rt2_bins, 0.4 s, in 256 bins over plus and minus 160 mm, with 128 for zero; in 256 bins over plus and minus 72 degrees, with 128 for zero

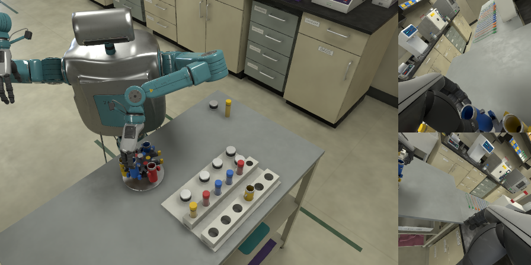R 299 -314 322, 0 0 -100, 100 -1 0, 96, tips 15 -12 123, 21 106 124, 4 106 125. L 527 65 161, 0 -1 -100, -98 19 0, 24, tips 15 -27 124, 21 -66 125, 4 -65 125. Base. Camera 1280 200 1016, -71 9 -70, 12 99 1

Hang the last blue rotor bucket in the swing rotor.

0 128 128 128 128 128 128 0 128 128 128 128 128 128 128 128 128 128 128 99 128 128 128 231 128 128 128 128 128 128 128 128 128 128 128 128
